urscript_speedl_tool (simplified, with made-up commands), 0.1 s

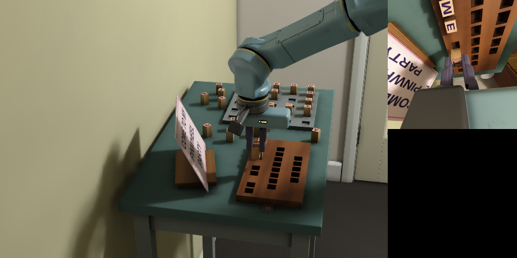R 105 622 1100, 0 100 0, 97 0 -24, 16. Camera 1516, -2 47 89, 100 4 0

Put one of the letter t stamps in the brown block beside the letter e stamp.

speedl(in_tool([-0.003, 0.010, 0.070, 0.00, 0.00, 0.09]), a=5)
rq_move(233)
